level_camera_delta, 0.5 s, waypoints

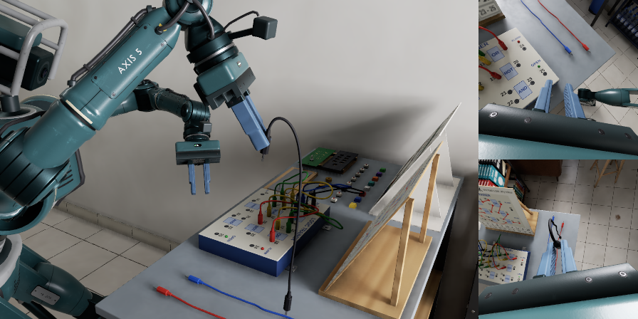R 31 197 601, 49 87 -9, -19 0 -98, 11. L -95 458 989, 9 76 -64, -99 1 -14, 22. Base. Camera 600, 0 36 93, 100 0 0

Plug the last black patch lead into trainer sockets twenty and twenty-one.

R439498673501477500489 L500500500 B500500500
